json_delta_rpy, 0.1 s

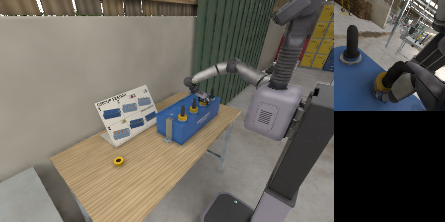R 484 -213 174, 6 -37 -93, -99 -16 0, 45, tips 12 7 105, 20 64 105, 5 66 105, -9 36 47. Base. Camera -36 749 713, 59 -63 -50, -74 -68 0

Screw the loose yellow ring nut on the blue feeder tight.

{"arm": {"rotation": {"roll": -0.2, "pitch": 0.0, "yaw": -11.6}, "grip": 0.38}}
